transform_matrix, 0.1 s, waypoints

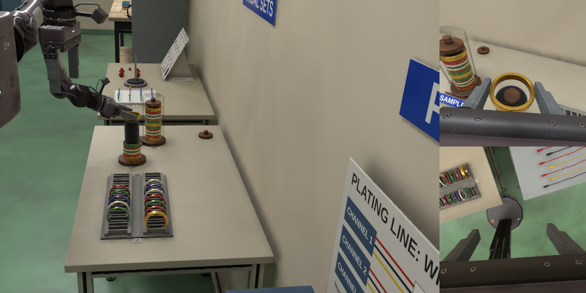R 348 -141 548, 0 0 -100, 0 -100 0, 110. L 313 648 195, 81 41 -41, 45 -89 0, 70. Base. Camera 736 -1193 858, -4 92 -39, 100 6 5
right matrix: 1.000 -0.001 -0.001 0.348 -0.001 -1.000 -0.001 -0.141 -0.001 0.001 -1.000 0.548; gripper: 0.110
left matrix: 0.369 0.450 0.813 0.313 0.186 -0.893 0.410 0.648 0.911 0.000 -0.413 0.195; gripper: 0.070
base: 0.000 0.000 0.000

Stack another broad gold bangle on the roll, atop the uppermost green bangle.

right matrix: 1.000 -0.001 -0.001 0.348 -0.001 -1.000 0.000 -0.141 -0.001 0.000 -1.000 0.548
left matrix: 0.365 0.451 0.815 0.312 0.190 -0.893 0.409 0.647 0.911 0.005 -0.411 0.169; gripper: 0.062
